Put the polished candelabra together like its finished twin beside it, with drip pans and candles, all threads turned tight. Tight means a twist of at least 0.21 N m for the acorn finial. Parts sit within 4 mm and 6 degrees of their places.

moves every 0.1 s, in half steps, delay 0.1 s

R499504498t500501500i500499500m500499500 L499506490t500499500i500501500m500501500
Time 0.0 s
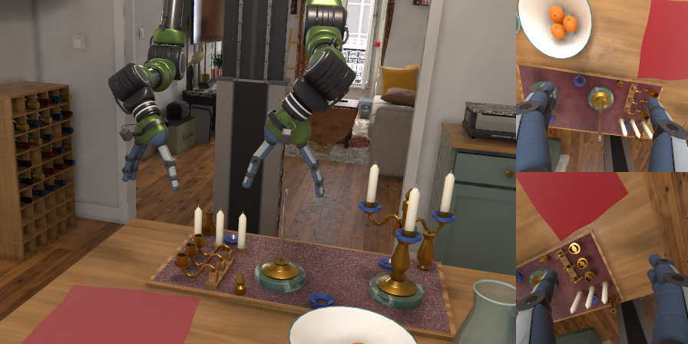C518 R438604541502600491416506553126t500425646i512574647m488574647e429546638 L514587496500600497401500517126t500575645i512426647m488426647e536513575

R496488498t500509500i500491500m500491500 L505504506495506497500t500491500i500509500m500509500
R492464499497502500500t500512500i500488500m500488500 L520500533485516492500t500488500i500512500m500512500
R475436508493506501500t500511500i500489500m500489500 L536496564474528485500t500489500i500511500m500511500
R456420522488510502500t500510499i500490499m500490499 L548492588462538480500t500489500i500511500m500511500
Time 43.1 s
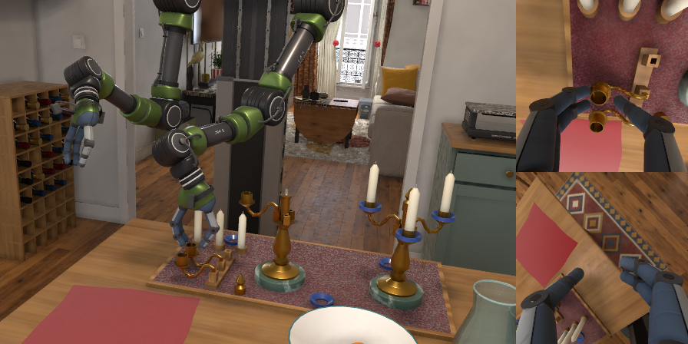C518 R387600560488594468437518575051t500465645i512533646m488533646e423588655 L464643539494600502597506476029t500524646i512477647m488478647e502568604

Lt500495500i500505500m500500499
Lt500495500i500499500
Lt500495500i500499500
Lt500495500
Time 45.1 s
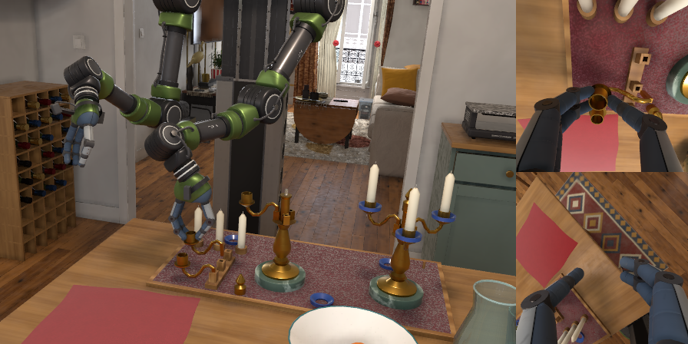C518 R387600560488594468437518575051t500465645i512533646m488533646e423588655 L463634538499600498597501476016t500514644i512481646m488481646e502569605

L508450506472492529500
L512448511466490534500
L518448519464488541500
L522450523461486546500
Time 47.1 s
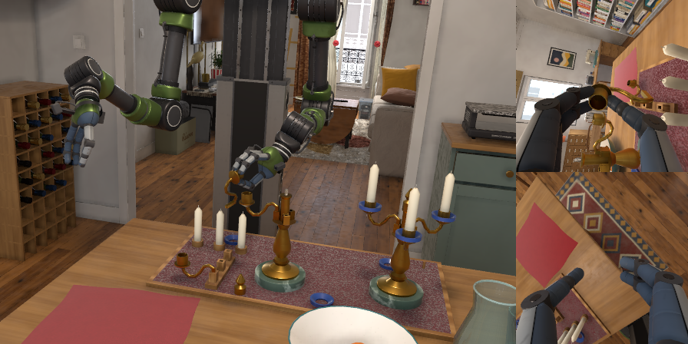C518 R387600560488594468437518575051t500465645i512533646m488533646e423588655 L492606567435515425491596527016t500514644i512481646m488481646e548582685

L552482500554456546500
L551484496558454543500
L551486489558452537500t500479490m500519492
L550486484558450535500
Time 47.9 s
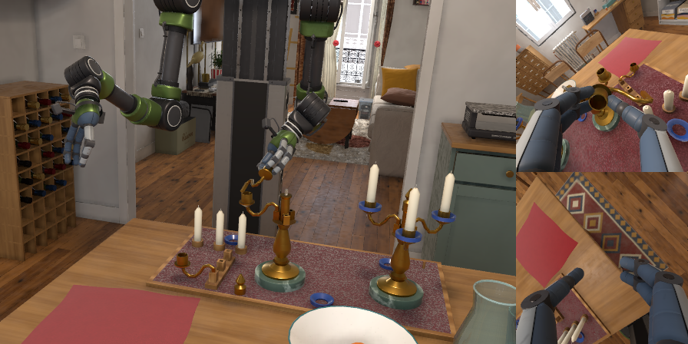C518 R388600560488594468437518575051t500465645i512533646m488533646e423588655 L509601564470548417433551554016t500515644i512481646m488481646e542584681

L541490471558440525500
L542490469558438522500
L542490469557438520500
L542490469554436520500
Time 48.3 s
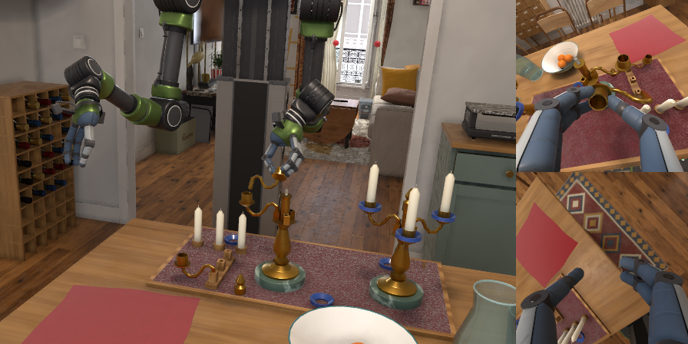C518 R388600560488594468437518575051t500465645i512533646m488533646e423588655 L516599559489571430411525539016t500515644i512481646m488481646e541588668

L542490469554436520500
L542490467552434518500
L544490465552434518500
L547490466550432518500
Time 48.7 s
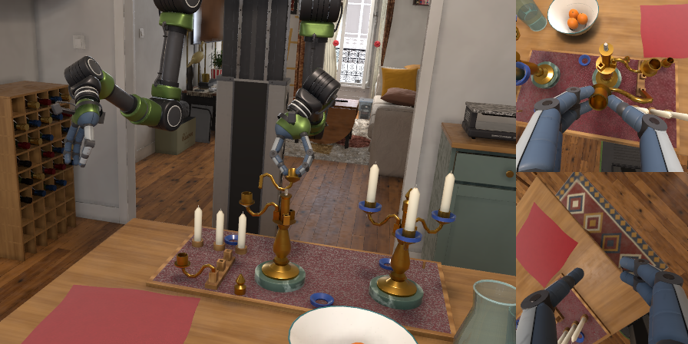C518 R388600560488594468437518575051t500465645i512533646m488533646e423588655 L524597555503588453401508509016t500515644i512481646m488481646e540590652

L548490464548430517500
L548490464545430516500
L550490463543432513500
L548494464540436513500
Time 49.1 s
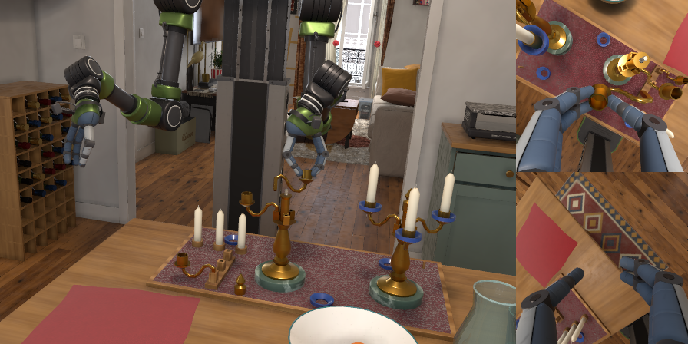C518 R388600560488594468437518575051t500465645i512533646m488533646e423588655 L532596550507598480404501471016t500515644i512481646m488481646e541589635

L542504469533444511500
L532516476526452509500
L523526483519464507500
L512530490514472504500
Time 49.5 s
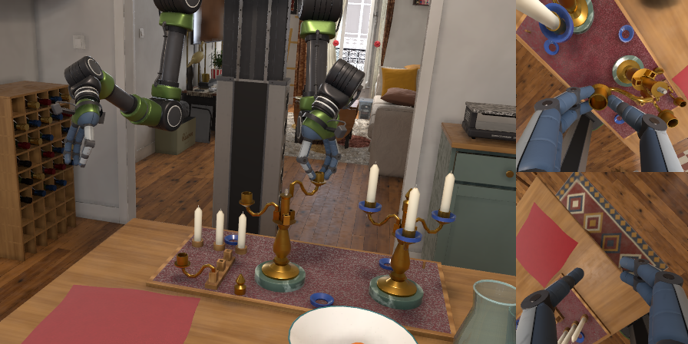C518 R388600560488594468437517575051t500465645i512533646m488533646e423588655 L538597546504600499416503445016t500515644i512481646m488481646e542587627

hold
L502514496
hold
L500504497500498500500
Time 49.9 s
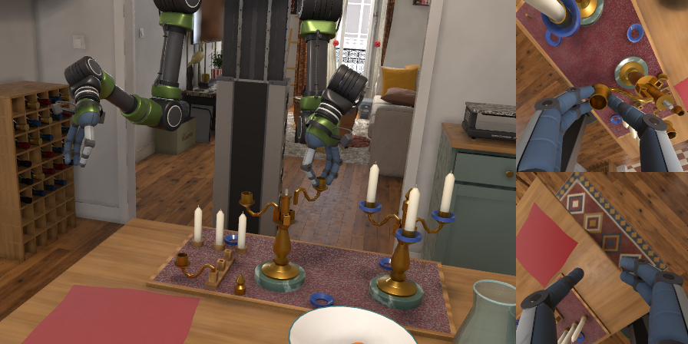C518 R388600560488594468437517575051t500465645i512533646m488533646e423588655 L538600546503600503421504439016t500515644i512481646m488481646e542587627

hold
hold
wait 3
L499502498t500480491i500519492
hold
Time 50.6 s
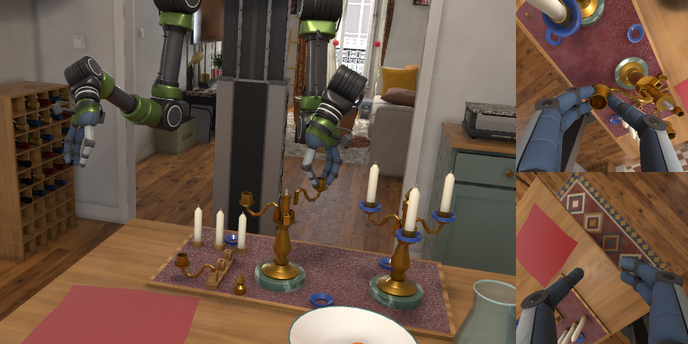C518 R388600560488594468437517575051t500465645i512533646m488533646e423588655 L538600546503600502421504439016t500515644i512481646m488481646e542587627

hold
L492508496502502499500
L485514495502502496500
L482516494500502494500
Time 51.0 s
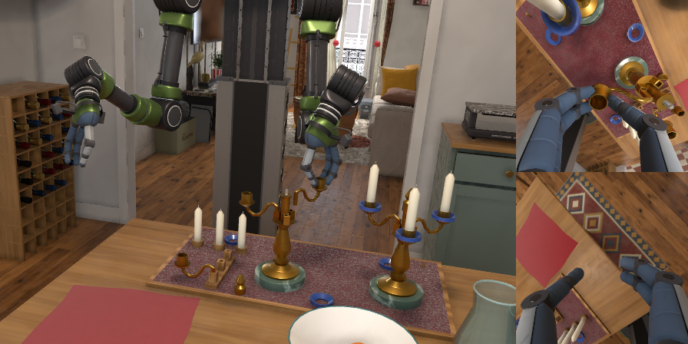C518 R388600560488594468437517575051t500465645i512533646m488533646e423588655 L538600546504600503421505439016t500515644i512481646m488482646e542587627

L484518493500502494500
L489514493504502492500
L493510495506500492500
L496510495508500491500
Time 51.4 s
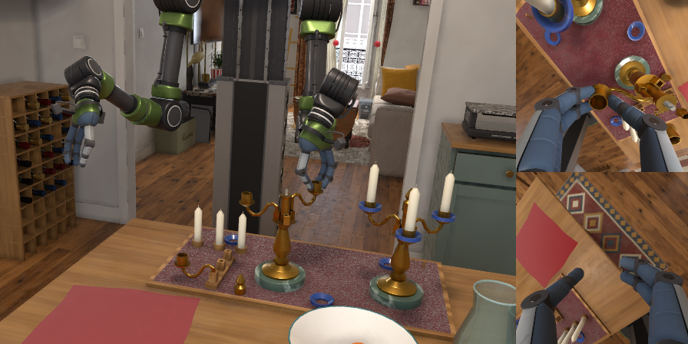C518 R388600560488594468437517575051t500465645i512533646m488533646e423588655 L535602546509600504420509440016t500515644i512481646m488482646e541587627

L499514496508500491500
L499514496
hold
hold
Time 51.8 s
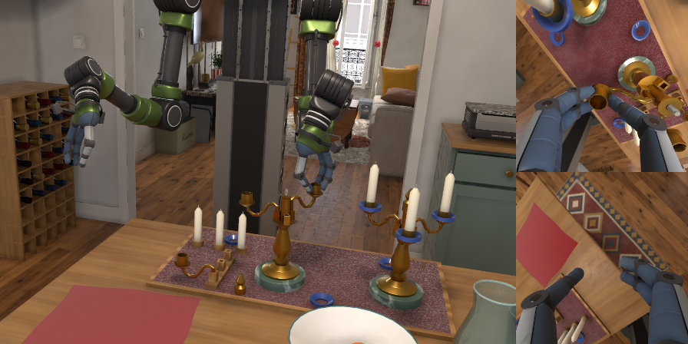C518 R388600560488594468437517575051t500465645i512533646m488533646e423588655 L535604545512599508421514441016t500515644i512481646m488482646e541586625

hold
L500510497503500497500
L500516497505500496500
L500520497
L502522499
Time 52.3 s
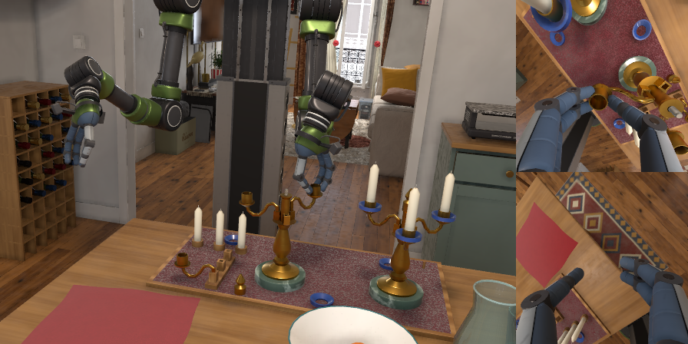C518 R388600560488594468437518575051t500465645i512533646m488533646e423588655 L535605545513599509421516441016t500515644i512481646m488482646e540586625

L502522499
L502520499500500500500
hold
L502510499
